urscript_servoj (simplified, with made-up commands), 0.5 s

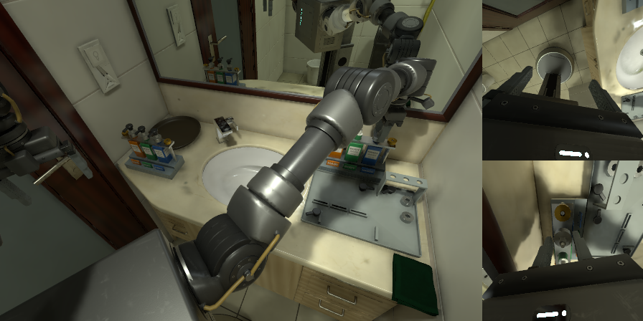R joints 162 61 99 46 30 69 -104, 175 -897 167, 0 0 -100, -74 68 0, 38. L joints 156 -3 -114 97 -49 62 -161, 387 -23 343, 0 0 -100, 0 -100 0, 110. Torso joints 611. Base. Camera -101 -212 690, 62 -33 -71, -54 -84 -9
right: servoj([2.8198, 1.0599, 1.7321, 0.8068, 0.5294, 1.2079, -1.8175])
right: rq_move(166)
left: servoj([2.7150, -0.0493, -1.9921, 1.6862, -0.8543, 1.0740, -2.8138])
left: rq_move(0)
set_torso([0.611])
set_base([0.000, 0.000, 0.0000])

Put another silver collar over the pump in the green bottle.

right: servoj([2.8397, 1.0369, 1.7158, 0.8134, 0.5326, 1.2218, -1.8145])
right: rq_move(149)
left: servoj([2.7150, -0.0474, -1.9915, 1.6885, -0.8543, 1.0728, -2.8131])
set_base([0.000, 0.000, 0.0001])
